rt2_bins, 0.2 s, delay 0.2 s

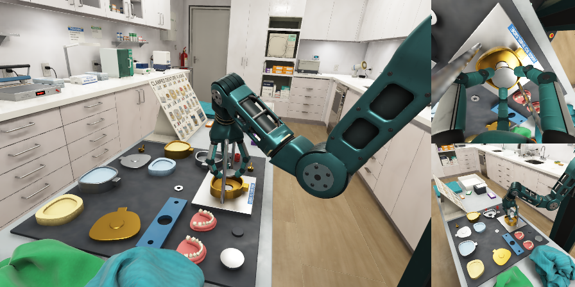R 378 -253 960, -10 8 -99, -19 98 10, 40, tips 0 -27 151, 27 15 152, -23 14 152. Base. Camera 362 345 1287, 8 -92 -38, -99 -11 5

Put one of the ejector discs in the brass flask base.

0 128 128 124 128 128 128 211 128 128 128 128 128 128 128 128 129 128 128 128
